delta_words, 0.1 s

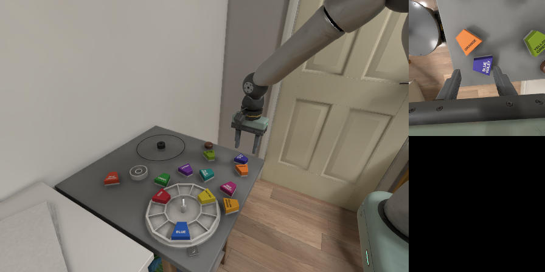R 159 401 608, 0 100 0, -86 0 51, 54. Base. Camera 1302, 1 51 86, 100 -3 0

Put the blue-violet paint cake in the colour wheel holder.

R left 4 down 27 away 11 cw 10 B500500500
